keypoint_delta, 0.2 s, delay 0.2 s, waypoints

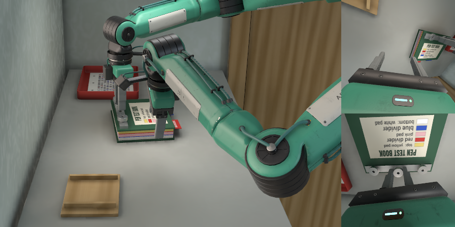R -125 598 1478, 0 100 0, 32 0 -95, 26. L -20 546 1246, -7 93 37, -18 -38 91, 75. Base. Camera 668, 1 39 92, 100 -3 0

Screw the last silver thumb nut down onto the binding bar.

R500503500502499494498500506 L499501498501498503501500504 B500500500
